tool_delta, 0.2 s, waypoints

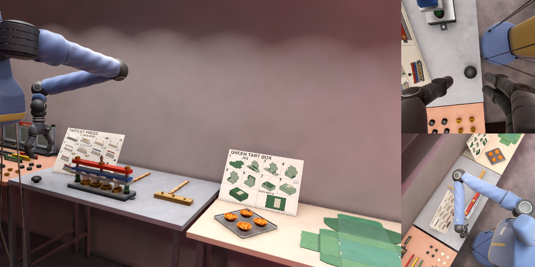R -863 448 1570, 0 100 0, -53 0 -85, 61, tips 0 -42 177, 15 41 178, -15 41 178. Base. Camera 1419, 1 17 99, 100 -7 0

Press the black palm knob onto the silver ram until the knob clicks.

R481508541500500500501t500500500i500500500m500500500 B500500500
